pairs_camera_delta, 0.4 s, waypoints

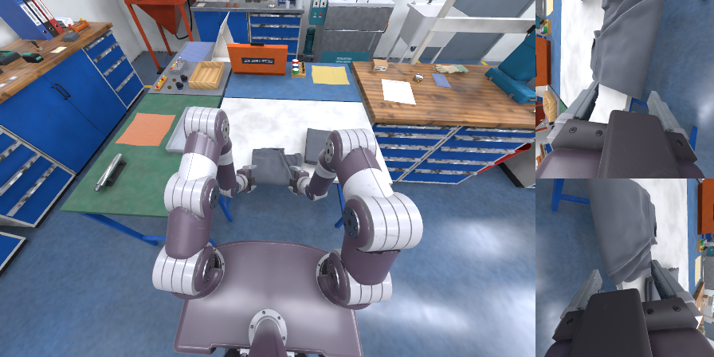R 117 -3 858, -26 -21 94, 4 -98 -21, 89. L -72 -9 862, 32 -18 93, -3 98 20, 89. Base. Camera 1633, 0 -55 -84

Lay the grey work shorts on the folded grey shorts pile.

R: position x=+5 y=+51 z=+36 rotation rx=+26.5 ry=+2.7 rz=+0.2 grip=+5 | L: position x=-2 y=+49 z=+36 rotation rx=+26.7 ry=-0.4 rz=-1.5 grip=+5 | base forward=+0 left=+0 turn_left=+0.0
